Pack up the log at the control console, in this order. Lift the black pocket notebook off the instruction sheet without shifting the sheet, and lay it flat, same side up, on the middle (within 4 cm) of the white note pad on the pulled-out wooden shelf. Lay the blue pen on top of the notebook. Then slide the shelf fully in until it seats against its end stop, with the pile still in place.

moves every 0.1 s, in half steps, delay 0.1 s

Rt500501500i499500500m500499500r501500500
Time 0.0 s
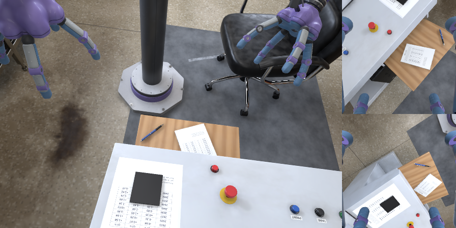C562 R432619352500600500599500514195t500390679i609500679m500609679r391500679 L587634370454567441411470535195t500610679i610500679m500390679r390500679

R500506491498496496500t500512500i488500500m500488500r512500500
R502516477495492494500
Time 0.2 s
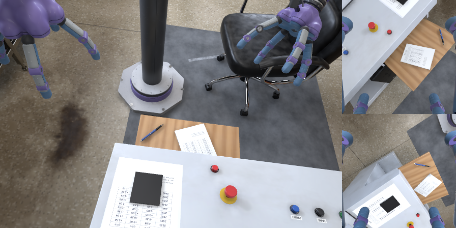C562 R432620352500600500599500514195t500392679i608500679m500608679r392500679 L587634370454567441411470535195t500610679i610500679m500390679r390500679

R504528458488488488500t500510499i490500499m500490499r510500499
R506538442482482484500t500506499i490500499m500490499r510500499
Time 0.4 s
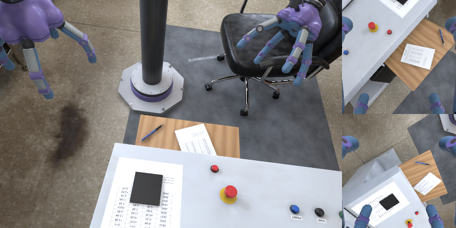C562 R433622348503600498598497518176t500402679i598500679m500598679r402500679 L587634370454567441411470535195t500610679i610500679m500390679r390500679

R504544434477480480500t500505500i489500500m500489500r511500500
R503544432477480480500t500505500i488500500m500488500r512500500
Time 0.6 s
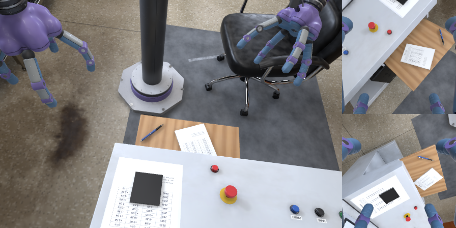C562 R433626342510599491596493525166t500406679i592500679m500592679r408500679 L587634370454567441411470535195t500610679i610500679m500390679r390500679

R504544434475482481500t500507500i489500500m500489500r511500500
R503544437471482481500t500508500i495500500m500495500r505500500
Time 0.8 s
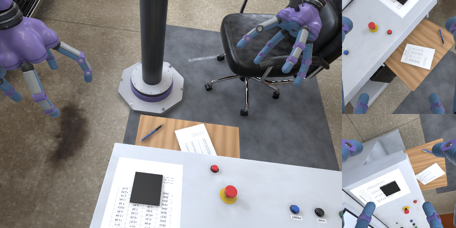C562 R434631334518597485594488533155t500409679i584500679m500584679r416500679 L587634370454567441411470535195t500610679i610500679m500390679r390500679

R501544442471482481500t500509500i496500500m500496500r504500500
R501544446471484481500t500500501
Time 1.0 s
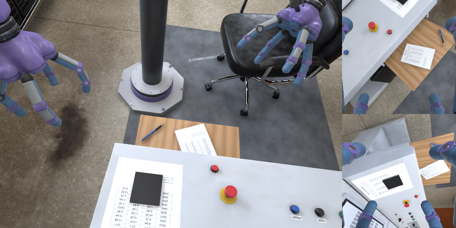C562 R435635328526594476590485540146t500415679i581500679m500581679r419500679 L587634370454567441411470535195t500610679i610500679m500390679r390500679

R503544450469486482500t500503501i487500500m500487500r513500500
R503544454469488482500t500504500i499500500m500499500r501500500
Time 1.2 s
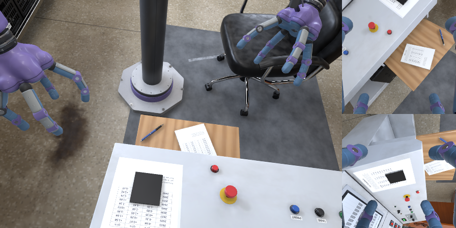C562 R435640322534589469587484547143t500416679i579500679m500579679r421500679 L587634370454567441411470535195t500610679i610500679m500390679r390500679

R502544462467488482500t500507499i495500500m500495500r505500500
R503542465467490482500t500502499i506500500m500506500r494500500
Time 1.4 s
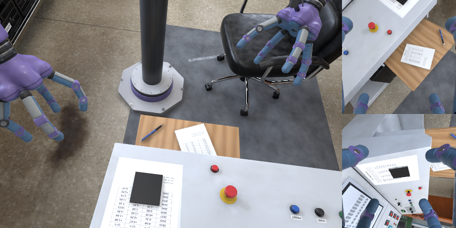C562 R435644318541583462583484553135t500420679i574500679m500574679r426500679 L587634370454567441411470535195t500610679i610500679m500390679r390500679

R503542470465492483500
R503542474466494485500t500499500
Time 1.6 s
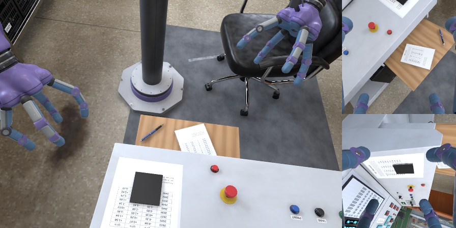C562 R436648314547575454580485558135t500422679i576500679m500576679r424500679 L587634370454567441411470535195t500610679i610500679m500390679r390500679

R507540481464496486500
R505538487464498489500
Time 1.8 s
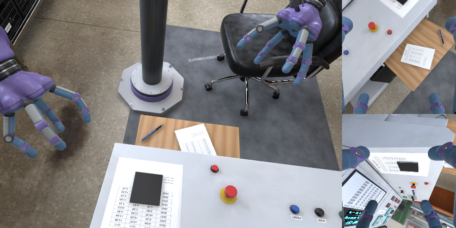C562 R436652312552567447578488562138t500421679i579500679m500579679r421500679 L587634370454567441411470535195t500610679i610500679m500390679r390500679

R507536492464502490500
R509534496464506489500
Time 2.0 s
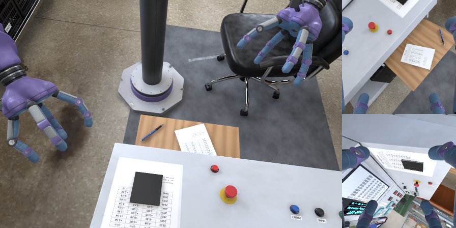C562 R437655310555558439577494563138t500421679i579500679m500579679r421500679 L587634370454567441411470535195t500610679i610500679m500390679r390500679

R513532498463508491500
R516530501464510495500
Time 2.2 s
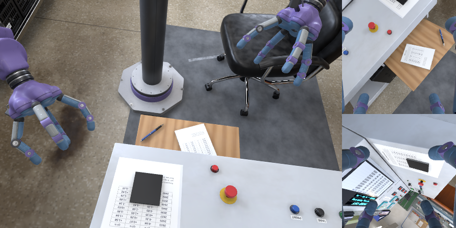C562 R438658310555547431578499562138t500421679i579500679m500579679r421500679 L587634370454567441411470535195t500610679i610500679m500390679r390500679

R517524503471512499500
R515518504478510500500
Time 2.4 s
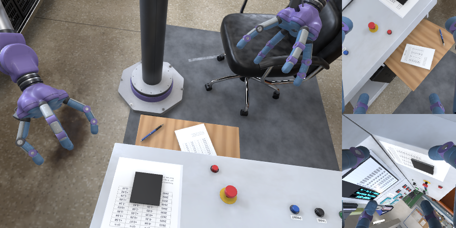C562 R439661310553538424580506559138t500421679i579500679m500579679r421500679 L587634370454567441411470535195t500610679i610500679m500390679r390500679

R516510501482510500500
R516510501484510499500
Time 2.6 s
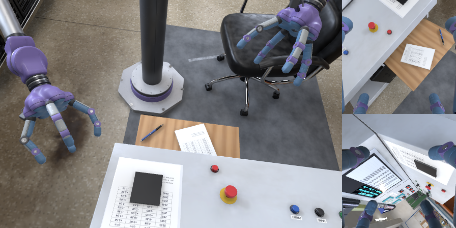C562 R441663310550532420582510556138t500421679i579500679m500579679r421500679 L587634370454567441411470535195t500610679i610500679m500390679r390500679

R521510501485512501500
R525510501485514505500
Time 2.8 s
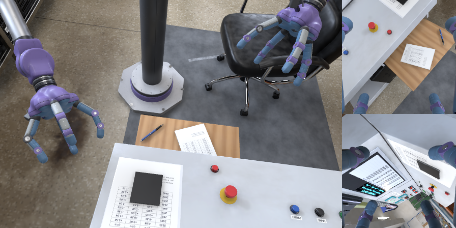C562 R442663310547527416584513552138t500421679i579500679m500579679r421500679 L587634370454567441411470535195t500610679i610500679m500390679r390500679

R529510500486516507500
R537510498484518508500
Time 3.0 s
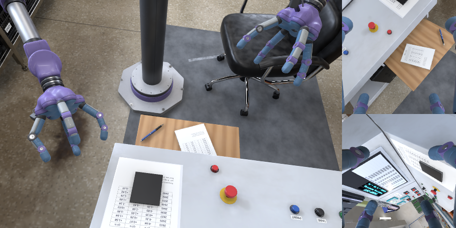C562 R445664310543523413587517547138t500421679i579500679m500579679r421500679 L587634370454567441411470535195t500610679i610500679m500390679r390500679

R544508495485520510500
R549502492489520510500
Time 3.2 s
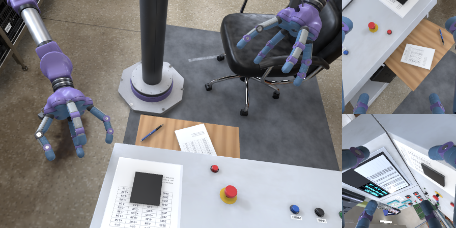C562 R448665309536519409589522540138t500421679i579500679m500579679r421500679 L587634370454567441411470535195t500610679i610500679m500390679r390500679

R555500489493520512500
R557500484496520515500
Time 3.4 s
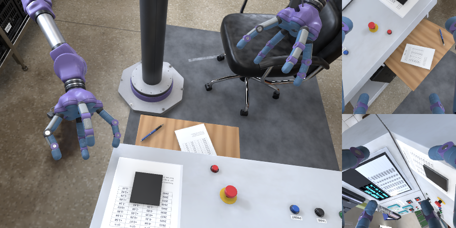C562 R453665308529517406591527533138t500421679i579500679m500579679r421500679 L587634370454567441411470535195t500610679i610500679m500390679r390500679

R563500479501520517500
R571502473508520521500
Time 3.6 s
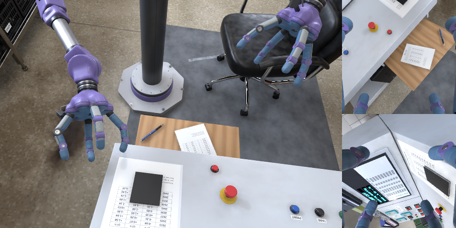C562 R459665306521518404591533526138t500421679i579500679m500579679r421500679 L587634370454567441411470535195t500610679i610500679m500390679r390500679

R578502469513518523500
R581502466518516525500
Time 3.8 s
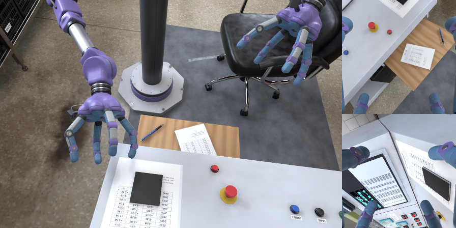C562 R467666303513522403590539521138t500421679i579500679m500579679r421500679 L587634370454567441411470535195t500610679i610500679m500390679r390500679

R579504467523512525500
R577506470525510524500
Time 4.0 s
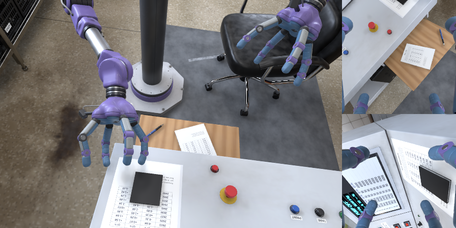C562 R475666299505530405587546519138t500421679i579500679m500579679r421500679 L587634370454567441411470535195t500610679i610500679m500390679r390500679

R573506476526508523500
R571502482529504524500
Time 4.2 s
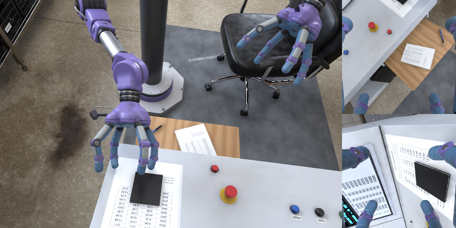C562 R483667296499539408583552521138t500421679i579500679m500579679r421500679 L587634370454567441411470535195t500610679i610500679m500390679r390500679

R565496487526502523500
R553494495521500517500
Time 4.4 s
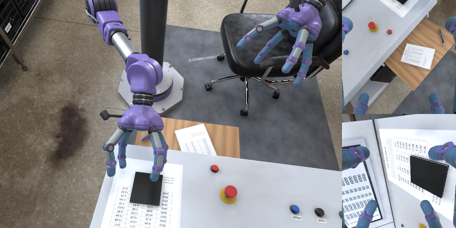C562 R490668295495548412578556526138t500421679i579500679m500579679r421500679 L587634370454567441411470535195t500610679i610500679m500390679r390500679

R535496499514500511500
R515498499507500506500
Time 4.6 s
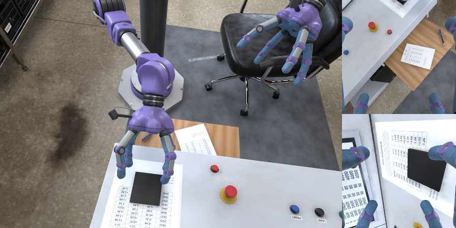C562 R495667294492553416575559530138t500421679i579500679m500579679r421500679 L587634370454567441411470535195t500610679i610500679m500390679r390500679

hold
hold
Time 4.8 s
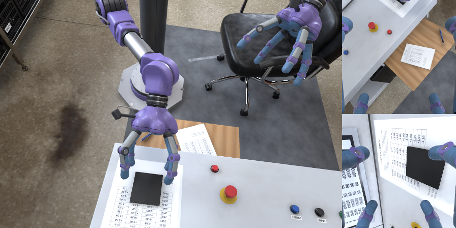C562 R496667294491554417574559531138t500421679i579500679m500579679r421500679 L587634370454567441411470535195t500610679i610500679m500390679r390500679

hold
R500500500
R498504492
R498516472
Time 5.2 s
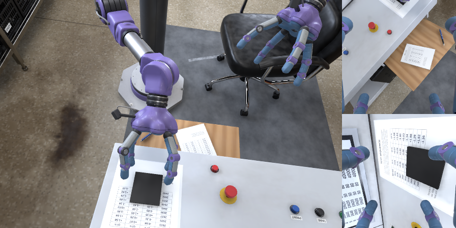C562 R496667294491555417574559531138t500421679i579500679m500579679r421500679 L587634370454567441411470535195t500610679i610500679m500390679r390500679

R495528458
R496532453
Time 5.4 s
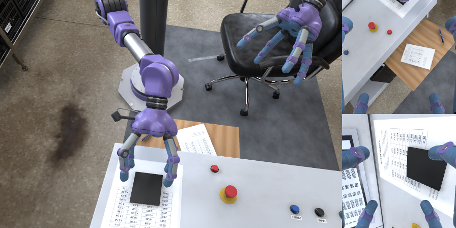C562 R496669292491554417574559531138t500421679i579500679m500579679r421500679 L587634370454567441411470535195t500610679i610500679m500390679r390500679

R497530461
R499524474
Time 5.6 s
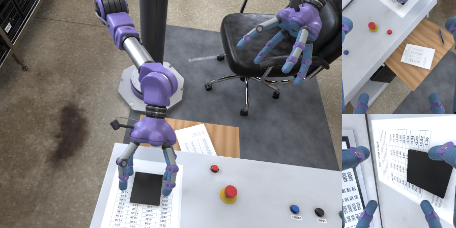C562 R496672287491555417574559531138t500421679i579500679m500579679r421500679 L587634370454567441411470535195t500610679i610500679m500390679r390500679

R498520486
R498516492
